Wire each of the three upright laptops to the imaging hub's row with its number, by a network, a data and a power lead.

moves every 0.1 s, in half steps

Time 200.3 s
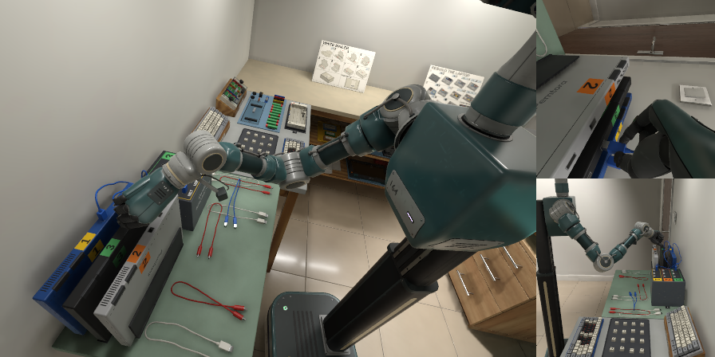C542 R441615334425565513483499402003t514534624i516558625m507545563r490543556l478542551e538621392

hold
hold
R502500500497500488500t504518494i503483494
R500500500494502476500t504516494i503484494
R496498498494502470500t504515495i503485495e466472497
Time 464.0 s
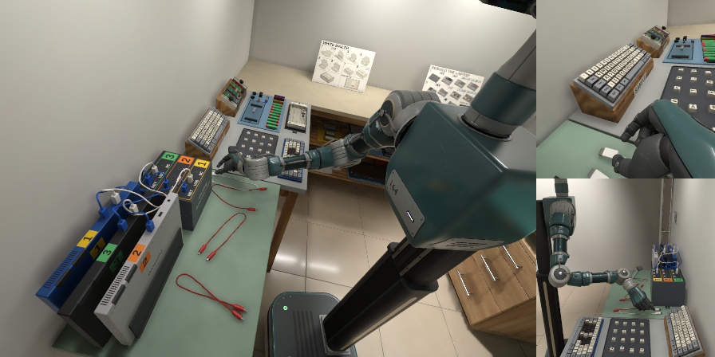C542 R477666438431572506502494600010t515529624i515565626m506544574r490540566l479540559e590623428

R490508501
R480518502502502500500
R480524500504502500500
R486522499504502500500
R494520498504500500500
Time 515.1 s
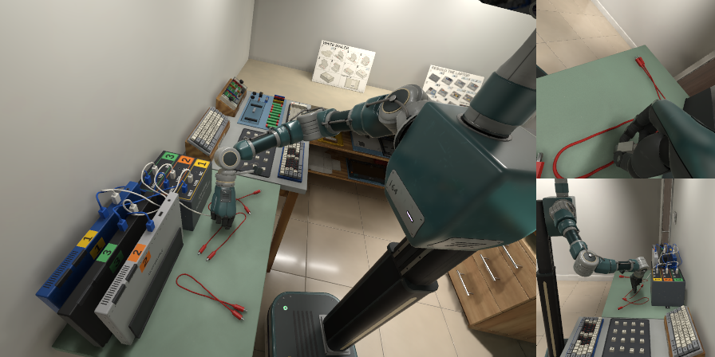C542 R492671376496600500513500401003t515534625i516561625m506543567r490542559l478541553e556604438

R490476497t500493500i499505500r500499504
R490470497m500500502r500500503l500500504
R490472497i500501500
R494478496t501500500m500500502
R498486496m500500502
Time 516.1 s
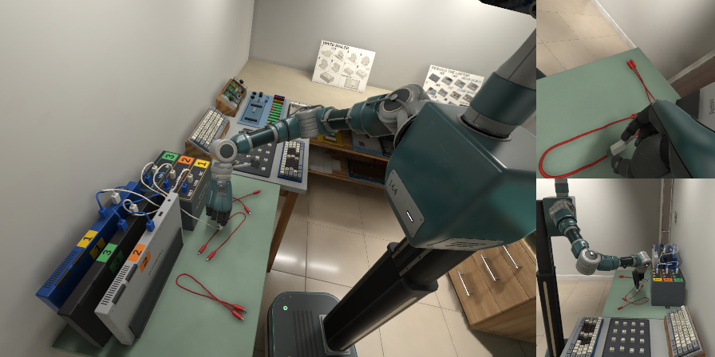C542 R489663376495600501513502401012t515528625i515566625m507544574r490541566l478539560e554602438

R509468487515498515500
R513474483522496520500i500499500
R514488481526494522500
R512498481528494524500
R512502481526492524500
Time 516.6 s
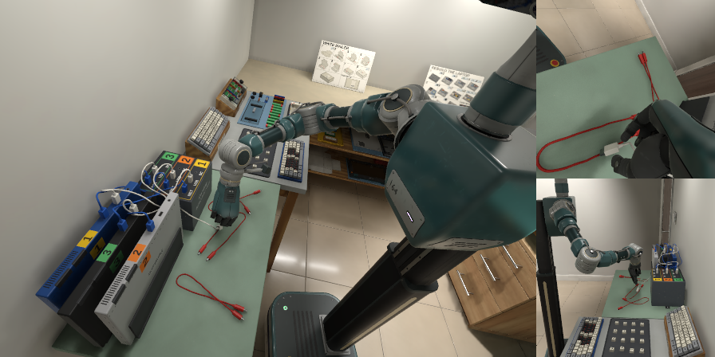C542 R490659373478596519515523404011t515529625i515565625m507544574r490541566l478539560e554600440

R512502481526492522500
R512502481526492522500
R512502481526490522500
R512504481528488522500
R511504483528488522500
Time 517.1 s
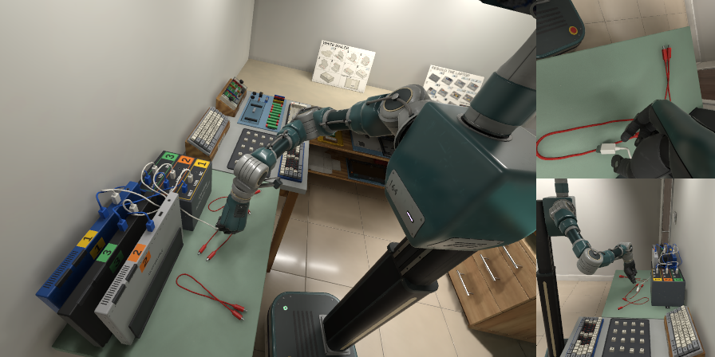C542 R492660369456580540516551415011t515529625i515565625m507544574r490541566l478539560e552603437

R511504483526488522500
R509506487526488522500
R507510489524488520500
R502522494519490514500
R498530496513492511500
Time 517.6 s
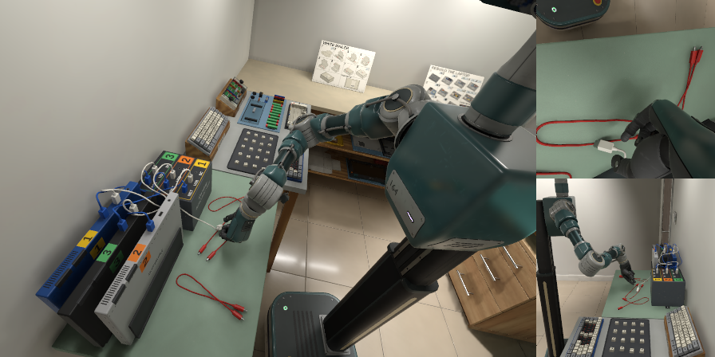C542 R493663367439562549513569429011t515529625i515565625m507544574r490541566l478539560e551607431

R498522500506496505500
hold
hold
hold
R491504507502498498500
R479512514502498496500
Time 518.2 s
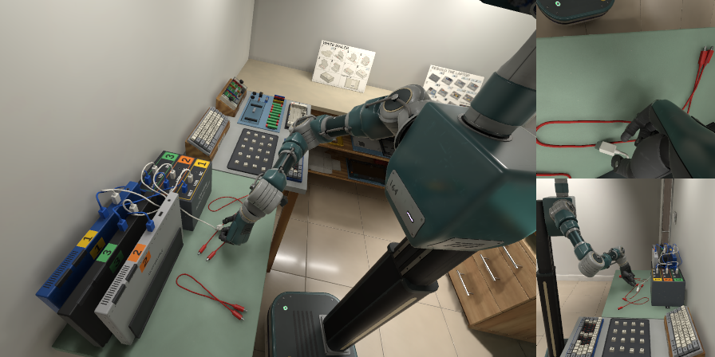C542 R492665368438561550514571431011t515529625i515565625m507544574r490541566l478539560e551608431

R477516516502498494500
R485516511502496496500
R491516507502496496500
R496516502
R498514500
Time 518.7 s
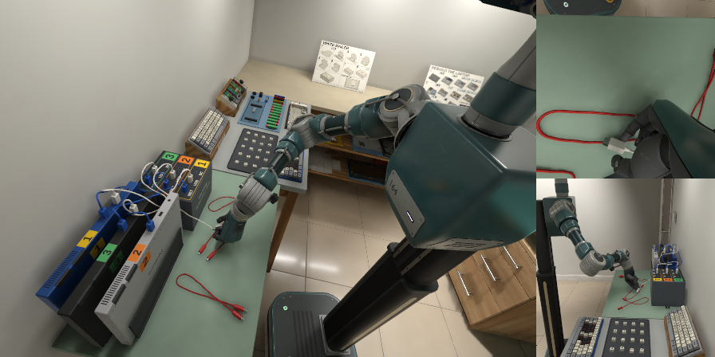C542 R487670371439563549518571432011t515529625i515565625m507544574r490541566l478539560e550607431

R500512500
hold
hold
R502500498
hold
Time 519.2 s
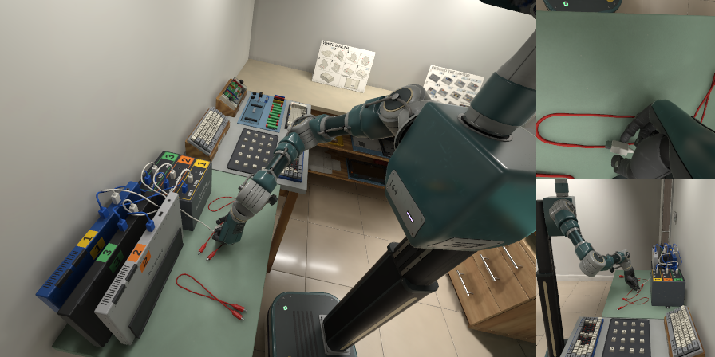C542 R487671371439563549518571432010t515529625i515564625m507544574r490541566l478539560e550608430

hold
R502504498
R502506498i499502500
hold
hold
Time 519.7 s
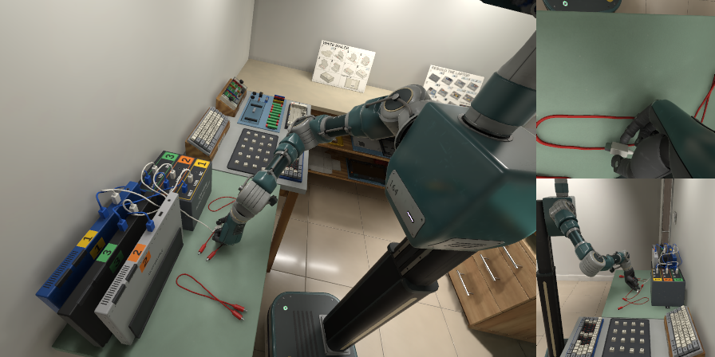C542 R487672370439563549518571432009t515529625i515561624m507544574r490541566l478539560e550608430

Ri499505501
Ri499506502
Rt499504500i499502502
Rt499506500i500499501
Rt500506500i501496501
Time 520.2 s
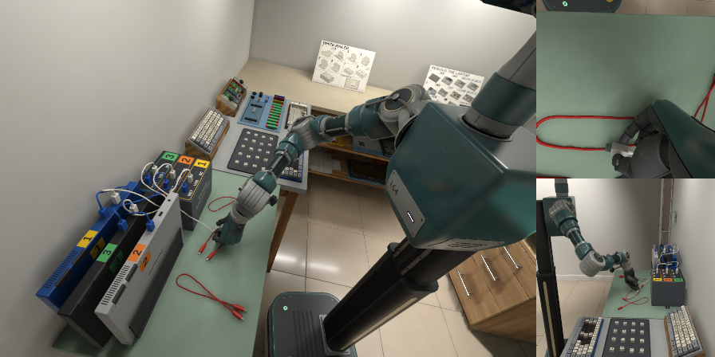C542 R487672370439563549518571432006t515532625i515561626m507544574r490541566l478539560e550608430

Rt500506500i501495500
Rt500506500i500494500
Rt500506500i500494500
Rt500502499i500497499
R502500498t501506497i501494497m500500499r500500499l501500499
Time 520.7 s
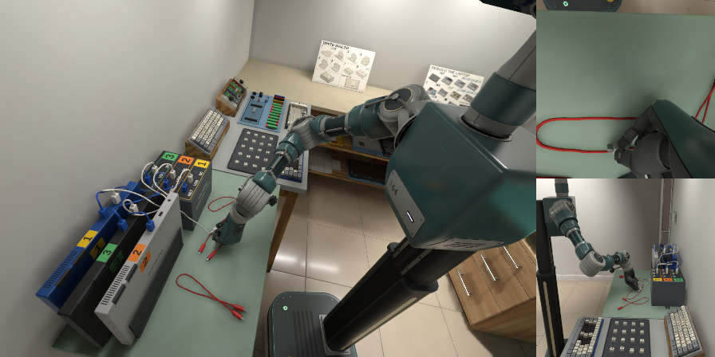C542 R487672371439563549518571432000t514538625i516554626m507544574r490541566l478539560e550608430

Rt501507497i501495497m500500497r500500497l501500497
Rt502507498i501495499
Ri500498500m500500497r500500497l500500497
Rt501505499m500500497r500500497
Ri501496499m500500497r500501498l500501498
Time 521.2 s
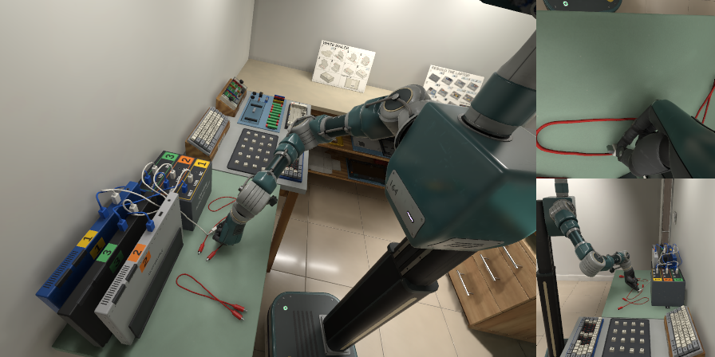C542 R487672371439563549518571432000t515542623i517551625m507544570r490541561l479539556e550608430

Rt501506498i501494497m500500497r500501498l500501498
Rt502507498i502492497m500500497r500501498l500501498
Rt502509497i501491496m500500497r500501497l500501498
Rt502510497i501490496m500500497l500501498
Ri501490496m500501498r499501498l500501498
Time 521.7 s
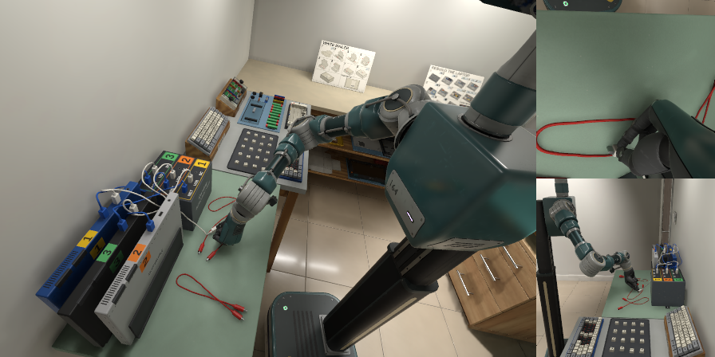C542 R487672371439563549518571432000t514542624i517551625m507544565r490542558l478541553e550608430

Rt502507497i501492497m500500499l500500499
Rt502498499i500502499m500499503r500498502l500500502
Rt502489500i499512500m500500506r500499504l501498505
Rt501486501i498515501m500500506r500498508l501498507
hold
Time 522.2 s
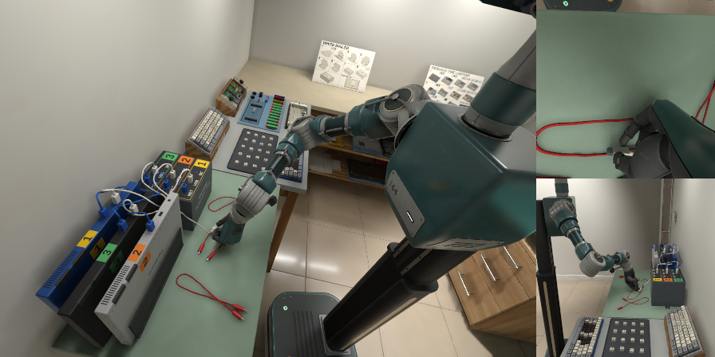C542 R487672371439563549518571432006t515531624i516559624m507544570r490540563l479539558e550608430

Ri499509502m499500502r500500504
R504500498i499509501m499500502
Ri499510501m500500502r500500501
R506498496i498510502m500500502
R509494493t500501500i498511502
R517484487m500499501
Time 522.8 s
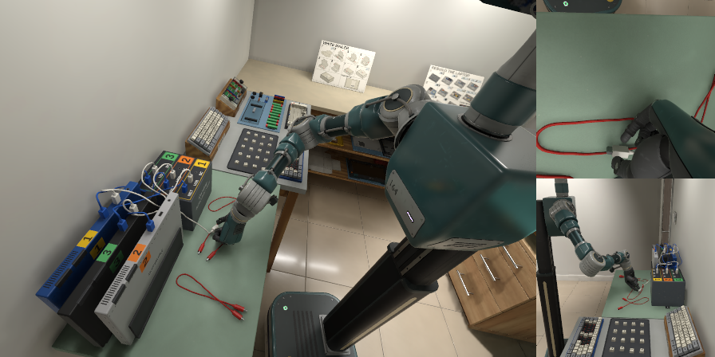C542 R488671371439563549518571432012t515527624i515565625m506544573r490540566l479539559e550608430

R528468478i499508501
R526466478i500502500
R515480487i500497500
Ri500495499
hold
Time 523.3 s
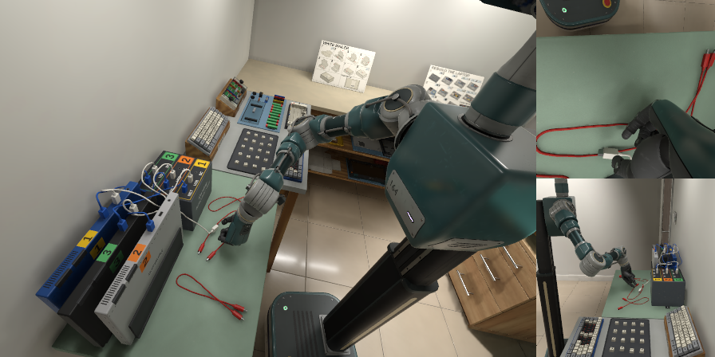C542 R492666367439563549518571432013t515528624i514568626m506543574r490540566l479539559e550608430

hold
R494486500497496490500t501501500i501499500
R488474503492490481500t501505499i501495499m500500499r500500499l500500499
R486476505490486475500t500499500i500499500m500501500r500501500l500499500
R488486505490484473500t500503499i500497499r500500499l501500500
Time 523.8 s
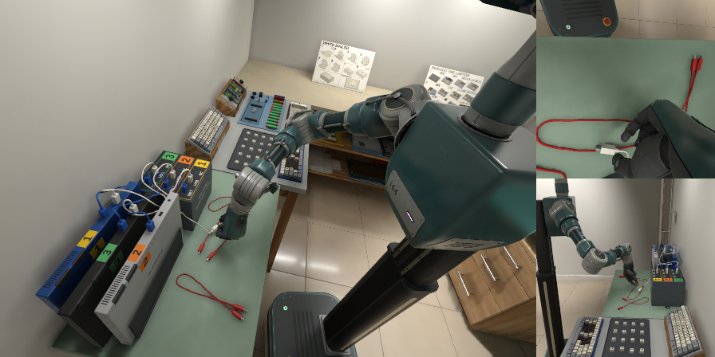C542 R490663368446573541533563430010t515530624i515565625m506543573r490540566l478539559e547604432

R488492503492482471500t500499501i500501501m500500501r500500501l500500501
R488494503492482471500t500501500i500499500
R490494503494482470500t500505499i500495499m500500499r500500499l500500499
R490494503494482470500t500501500i499500500m499500500r500500499l501500500
R490496503494482472500t500504499i500497499m500500499l501500499
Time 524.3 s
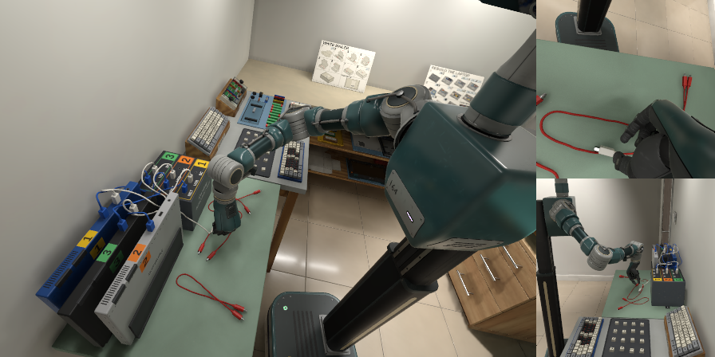C542 R487662368462588527559546434006t515533624i515563625m506543573r490540565l479539559e541600430

R488500503496484474500t500497501i500502501m500500501r500500501l500500501
R486508505496486480500
R488514505497490484500
R494512504
hold
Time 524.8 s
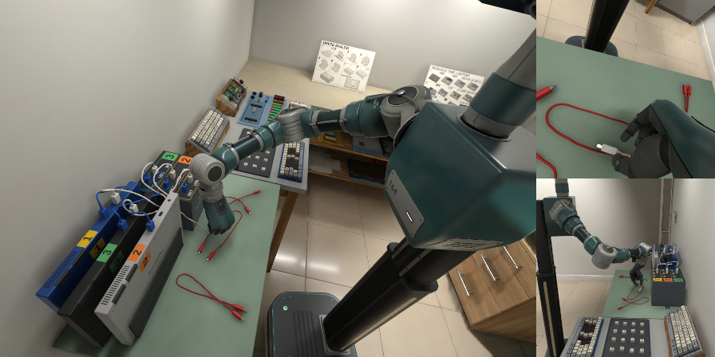C542 R485664370473594521571535439009t515530624i515565626m506543574r490540566l478539560e537600426

hold
hold
R498512498500500500500
R496526500
R496530502
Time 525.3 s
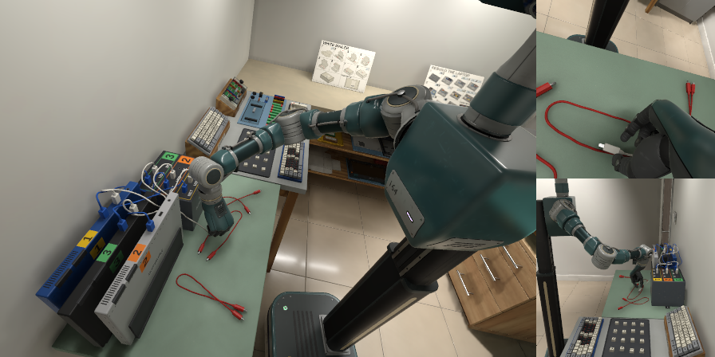C542 R484668370473594521571535439009t515530624i515565626m506543574r490540566l478539560e537601425

R496526504
R496520502
R498514500
R500506498
R502502500
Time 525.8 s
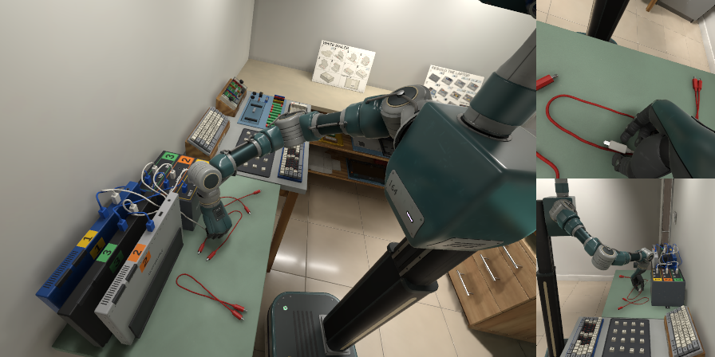C542 R483672371473594521571535439009t515530624i515564626m506543574r490540566l478539560e537603423

hold
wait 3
Rt500505500i500495500
hold
Rt500505500i501495500
Rt500505500i501495500
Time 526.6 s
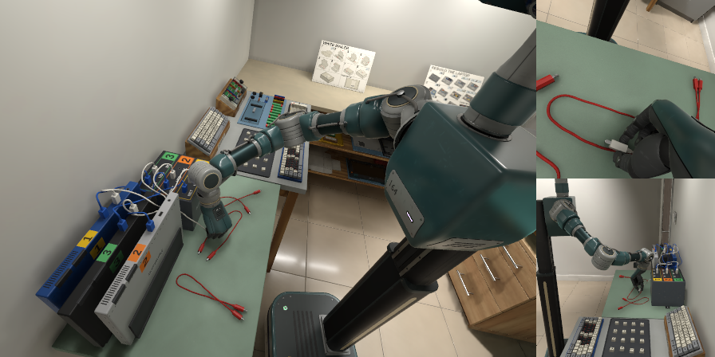C542 R483672371473594521571535439002t515535625i516560626m506543574r490540566l478539560e537603423

Rt500501500i500499500
Rt500504498i500495498m500500499r500500499l501500499
Rt500508497i501490496m500500497r500500497l501500497
Rt501511496i502488496
Rm500500497r500500497l501500497
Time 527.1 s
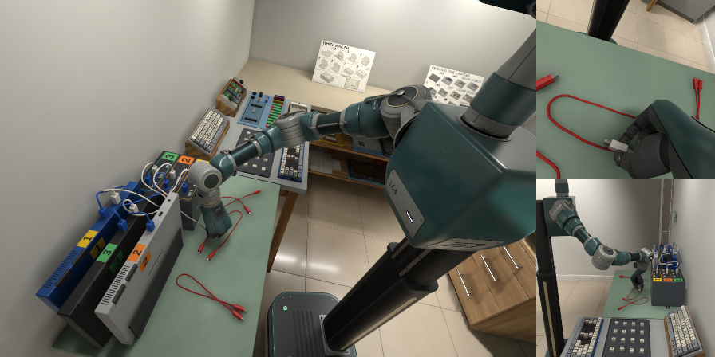C542 R483672371473594521571535439000t515536624i516558625m506544572r490540564l479539557e537603423

Rm500500497r500500497l501500497
Rm500500497r500500497
Rm500500497r500500497l500500498
Rm500500497r500500497l500500498
Rt501508498i502490497m500500497l500500498
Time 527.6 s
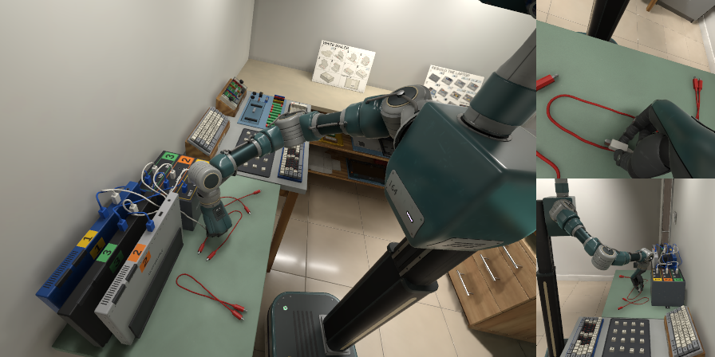C542 R483672371473594521571535439000t515537624i516558626m507544567r490540559l479539553e537603423

Rt500507498i501491497m500500497r500501498l500501498
R506496500t501506498i501492497m500500497
R510494503i501493497m500501498l500501499
R512492505t501506498i501494498r499502499l500501500
R512490505
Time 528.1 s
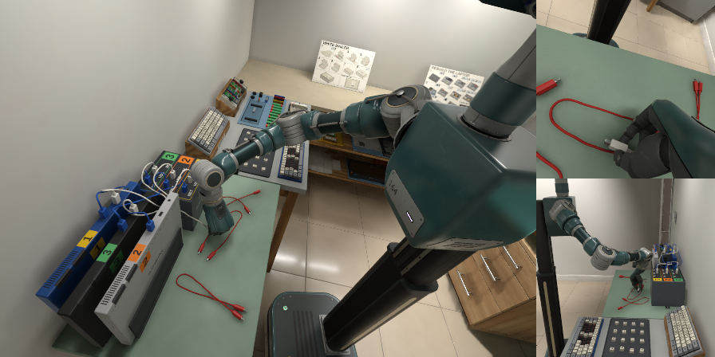C542 R484671372473594521571535439000t516536624i516558625m507545564r490542557l478541552e538602425

R510490505t500505499m500500501r500501500
R511494507r500500501
R508496505l500500501
Rm500500501
hold
hold
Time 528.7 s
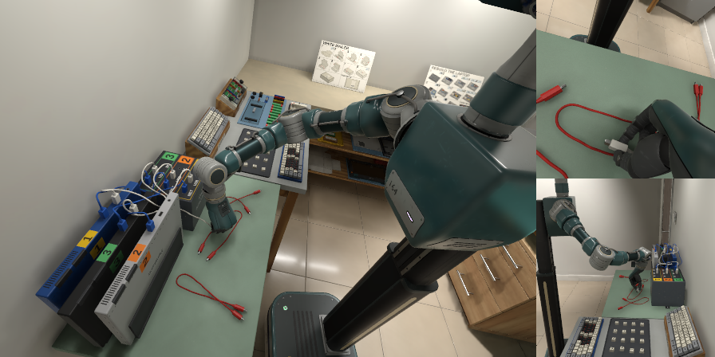C542 R486670373473594521571535439001t516536624i516558625m507545565r490542558l478541553e539602427

R504490498490504501500t500509497i501491497
R506482498480510504500t501512496i502488496m500500499r500500499l501500499
R508478501474516506500r500501499
R510480501475518508500i502487495m500500498r500501498l500501499
R508484501475520510500l500501499
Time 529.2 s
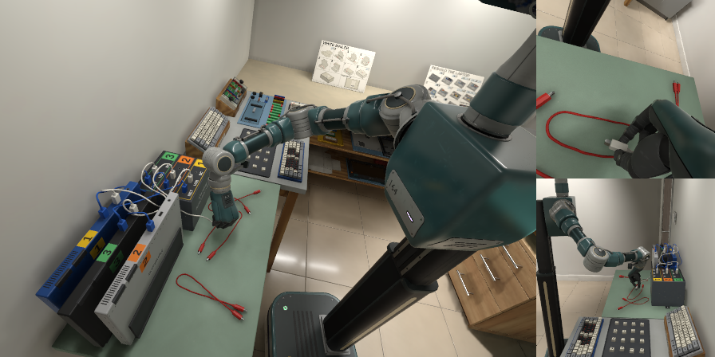C542 R487666373470595507562525425000t515537624i516558625m507545564r490543557l478542552e546601433

R508486499475520510500
R508490499479520512500
R508494501483518511500
R506496502485518511500
R506496502487518513500
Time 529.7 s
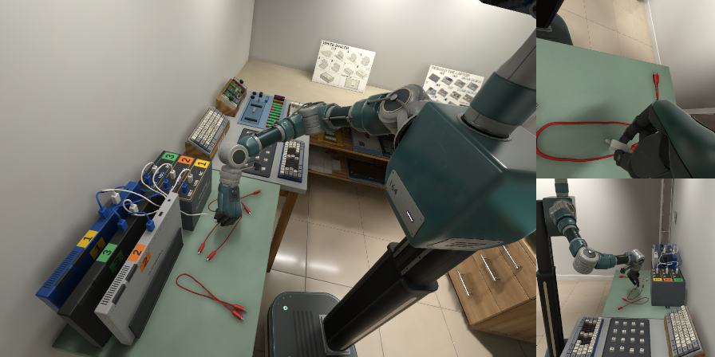C542 R488664373460592497545517412000t515537624i516558625m507545563r490543556l478542551e556600441

R506498500487518513500
R506498502487518513500
R508500499487518513500
R508500501487518515500e532488519
R508502499487522517500
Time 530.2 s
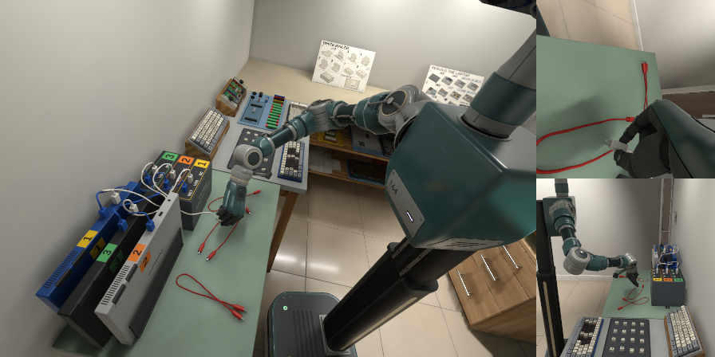C542 R489664374448585494528511405000t515537624i516558625m507545563r490543556l478542551e566598446

R508504501486526519500
R508508499486526521500
R506508500488524521500
R506510498490522521500
R504510498492520521500
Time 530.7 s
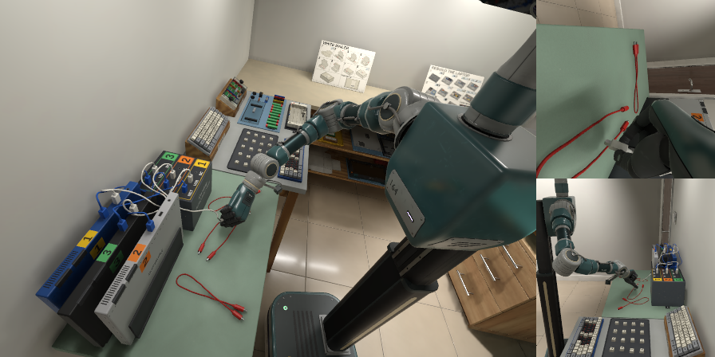C542 R490666374433574498505502400000t515537624i516558625m507545563r490543556l478542551e576599449

R504510496494518521500
R504510494495516518500
R504508496499510512500
hold
hold
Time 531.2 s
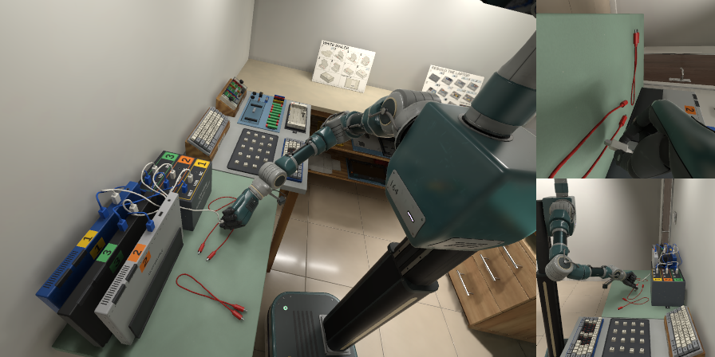C542 R489667374425566503496500400000t515537624i516558625m507545563r490543556l478542551e585606445

hold
R502506498t502510497i502490497
R504512498t502509497i502491497
R504514498t501508497i501491497
R502510498t501507498i501492497
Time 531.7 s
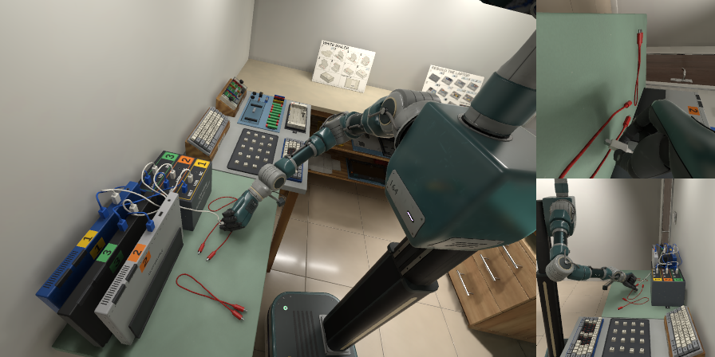C542 R489670374425566503496500400000t515536624i516558625m507545563r490543556l478542551e585607444

hold
R502502498
Rt502507498i501493498
hold
R504500498500500496500t502506498m500500501
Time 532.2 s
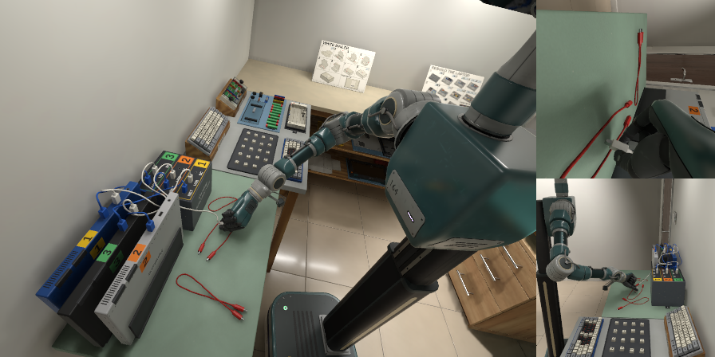C542 R489670374425566503496500400000t515536624i516558625m507545563r490543556l478542551e584607444

R502500498499500484500i501493498r500500501l500499501
R502498498500500470500t502505499
R500498500501500460500i501494498m500500501
R500496500499500458500l501500501
R498496500499500460500m500500501r500499501
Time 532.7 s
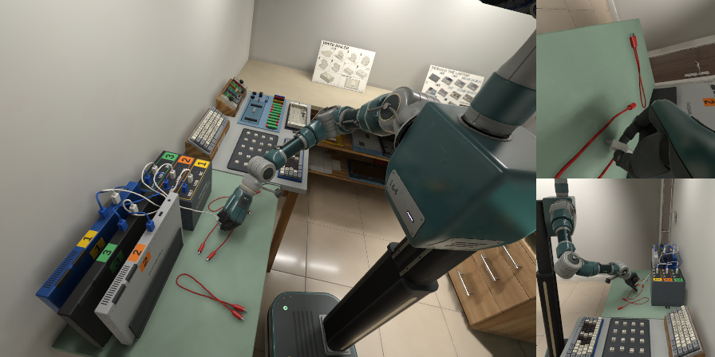C542 R490670374448585502496500400000t516536624i516558625m507545564r490543557l478541552e575603446

R500496498499500462500m500500501
R500494496499500460500
R498494498499500462500
R498496498498500476500
R502498498
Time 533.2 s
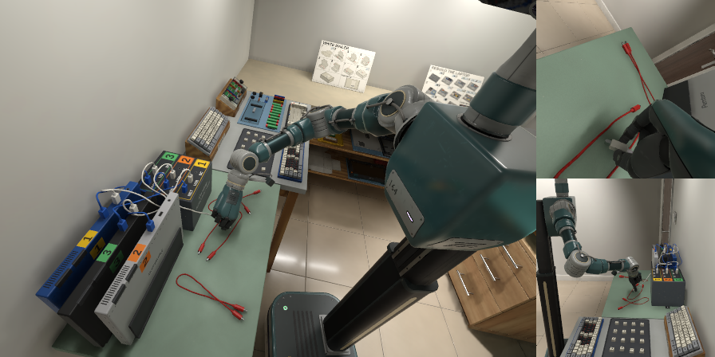C542 R490670374474597501496500400000t516536624i516558625m507545565r490542558l479541553e566603443

R504498498
hold
hold
Rm500500501
R500500498
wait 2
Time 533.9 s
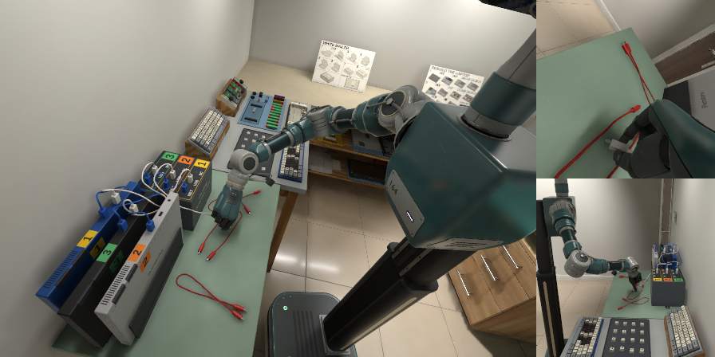C542 R490670374474597501496500400000t516536624i516558625m507544566r490542558l479541553e565603443

hold
R502500502488500503500t501509497i501491497
R502502506474500504500t501511497i501489497m500500498r500501499l500500499
R501502508472502504500r500501498
R500500504476502504500m500500498
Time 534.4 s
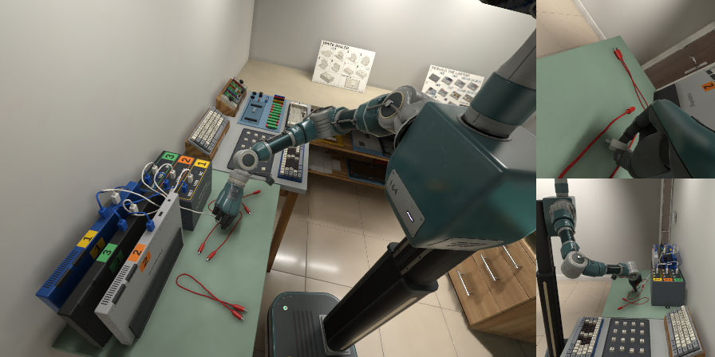C542 R490670375472595486495484401000t516537624i516558626m507545564r490543557l478541552e569603444

R502500502478500504500i502489496l500501499
R502502502478500504500
R502502502478500504500
R502502502480500504500
R502502502480500504500
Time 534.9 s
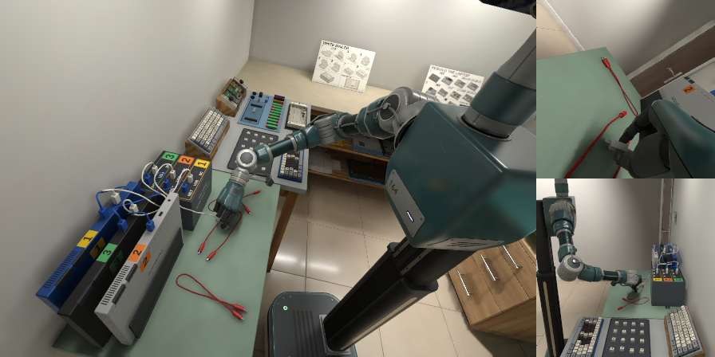C542 R490670375468589468496465406000t516537624i516558626m507545564r490543556l478542551e574608442

R502502502478500502500
R502502502478500502500
R502502502478500504500
R502502502478500504500
R502502502478500504500
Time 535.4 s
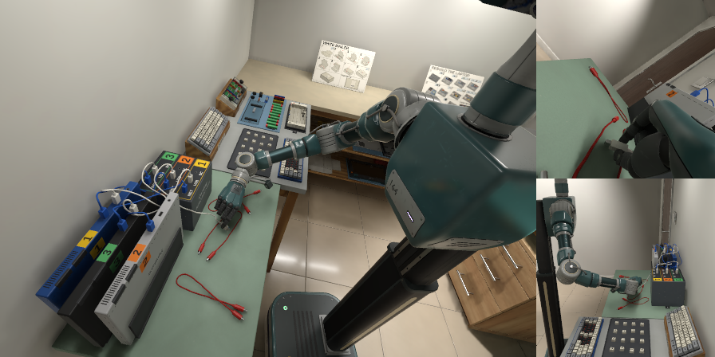C542 R490671376466580450498446416000t516537624i516558626m507545564r490543556l478542551e577615436

R502506502474500504500
R502506502470500504500
R502504502480500502500
R502500500492500501500
hold
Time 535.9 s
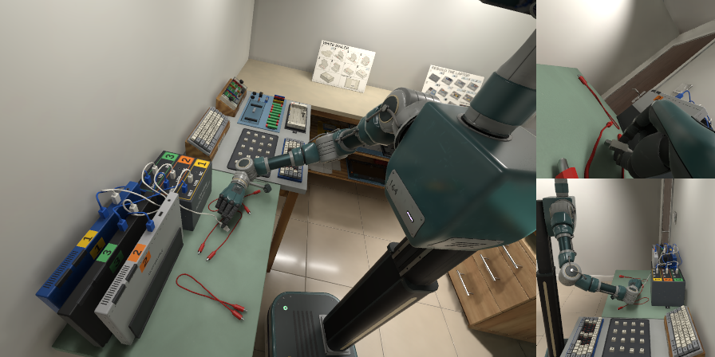C542 R490671376465570438499433426000t516537624i516558626m507545564r490543556l478542551e577620430

hold
hold
hold
R502498498
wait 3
R504498498t501505498i501495498
R504496500t499500500i500499500
R504492502t500499500i500501500
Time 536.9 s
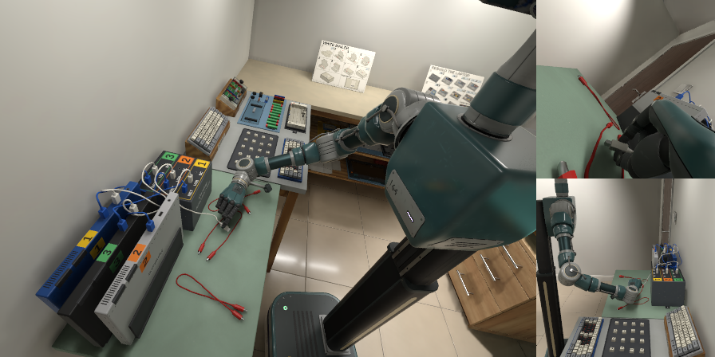C542 R490671376465570438499433426001t515536624i516559626m507545564r490543556l478542551e578620430

R504490504t500498500i499501500
R507484507t501498500i500502500
R509476511502500500500t501498500i500503500
R511466513516502497500t501494500i500505500m500500502r500499502l501498502
R513464511528504496500t500496500m500497504r500498506l500499503
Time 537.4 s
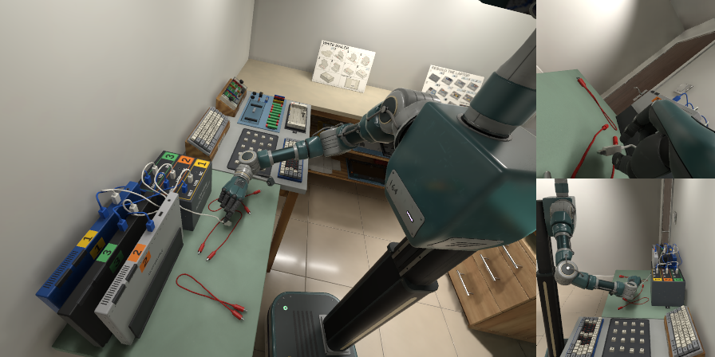C542 R492665379465575444497439421009t516530624i516564626m507544565r490542558l478541552e581616435

R510476505522504496500m499499507l500498506e509458541
Rm499500504r500499503l500499504e499480518
R500498500502500500500m500500504r500500502
Rm500500502r500500502l500500502
R502494498502498500500t499499500m500500502
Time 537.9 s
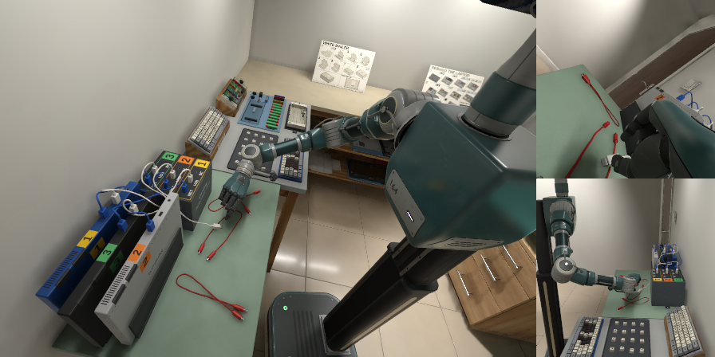C542 R493664380466579449496445417010t515529625i516565626m506543571r490541563l478540558e582610441

R502482500508496499500m500500502r500500502
R500470502518492499500m500500502r500500502l501500501
R496474496526486498500m500501502
R491486489528484496500
R489494483530484496500
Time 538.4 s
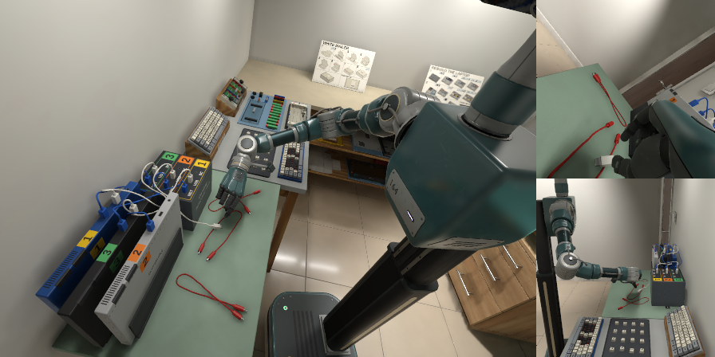C542 R492659380471587460502459409011t515528624i516565626m506543574r490541566l479540559e576604445

R489494483530484498500
R489492483530484498500
R487492483530484498500
R486492481530484498500
R487494483530484498500
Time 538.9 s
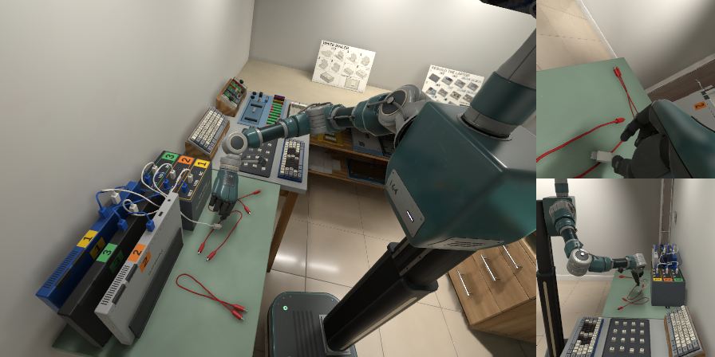C542 R488658376478596484517488402011t515528624i516565626m506544574r490541566l479540559e563601444

R489496485530486498500
R489502485528488500500
R489518487522490500500
R491530491516492499500
R496522496
